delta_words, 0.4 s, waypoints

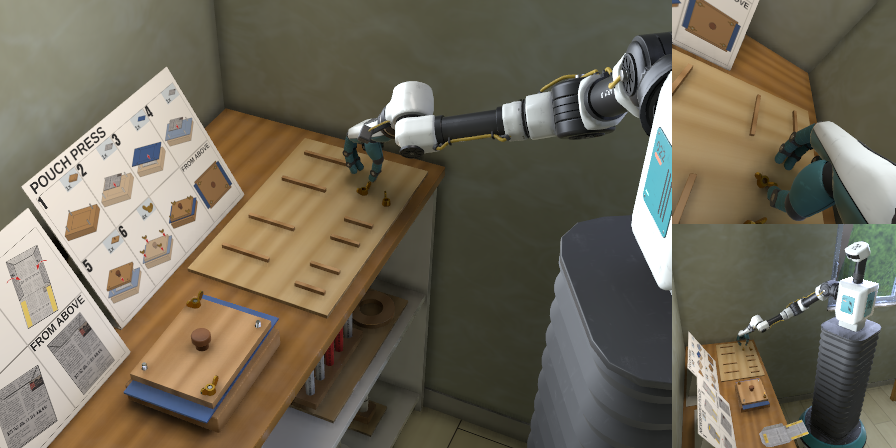R 41 1157 1576, -1 100 0, -69 -1 73, 28, tips 15 25 124, 24 68 125, 6 68 125, -10 40 66, -21 39 60. Base. Camera 2001, -1 63 77, 100 1 0

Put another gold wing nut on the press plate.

R left 2 down 42 near 2 tipright 1t500500500i500500500m500500500r500500500l500500500 B500500500
